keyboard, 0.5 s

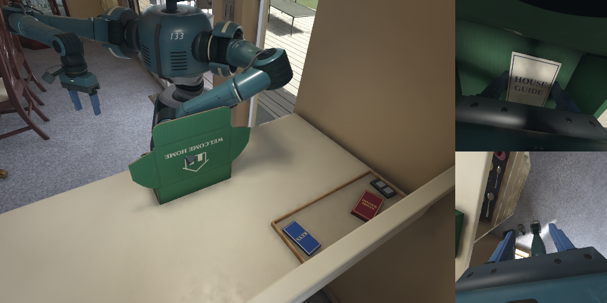R -457 504 769, -1 100 -9, -93 3 36, 70. L -142 628 590, 1 100 1, -88 1 -48, 85. Base. Camera 646, 2 66 75, 100 -3 0

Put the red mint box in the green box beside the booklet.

L> r12 z10
